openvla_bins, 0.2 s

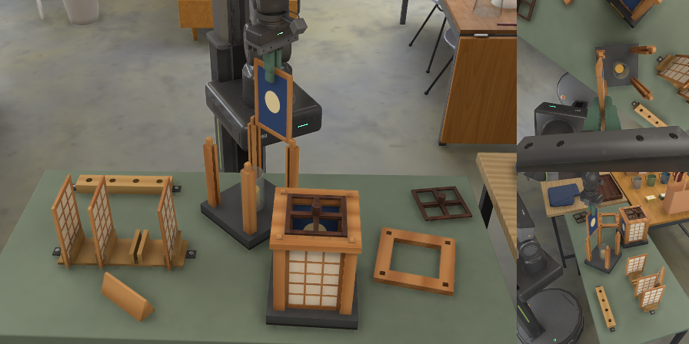R 31 -212 1371, 2 80 60, -75 40 -52, 5. Base. Camera 1013, -2 -80 -60

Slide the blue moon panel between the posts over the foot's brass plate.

128 132 131 128 128 128 11 128 128 128
